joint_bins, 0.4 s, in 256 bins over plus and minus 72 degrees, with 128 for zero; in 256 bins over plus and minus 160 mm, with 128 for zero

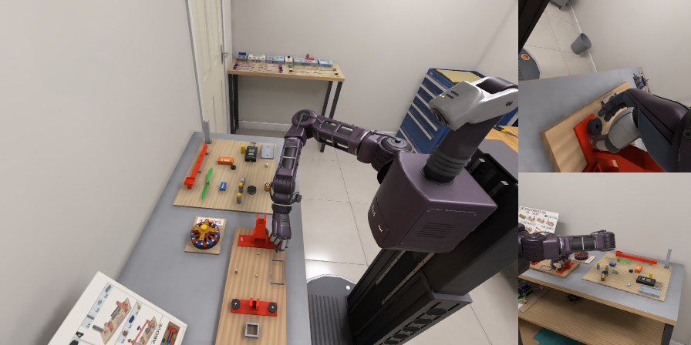R joints 87 44 -113 121 84 -30 -43, 385 -22 897, 29 10 -95, -34 94 0, 31, tips 13 16 105, 20 60 106, 5 60 105, -8 34 55, -18 33 49. Torso joints 683. Base. Camera 441 433 1614, 3 -75 -66, -100 -7 4

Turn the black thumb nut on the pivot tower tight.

130 134 124 136 120 129 133 83 128 130 128 128 128 128 128 128 128 128 128 128 128 128 128 128 128 128 128
